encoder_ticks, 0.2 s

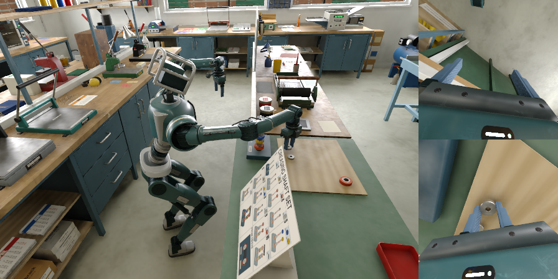R joints 105 35 -108 55 -75 89 -86, 599 -314 35, 0 0 -100, 97 24 0, 34. L joints 138 55 -117 103 -62 98 -137, 413 284 161, 0 0 -100, 0 100 0, 110. Torso joints 266. Base. Camera -134 -1245 807, 24 81 -54, 95 -31 -4
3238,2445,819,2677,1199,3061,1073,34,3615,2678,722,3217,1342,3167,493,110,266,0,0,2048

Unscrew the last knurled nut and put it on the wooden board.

3227,2451,819,2687,1194,3044,1078,22,3615,2678,722,3217,1342,3167,492,110,266,0,0,2048
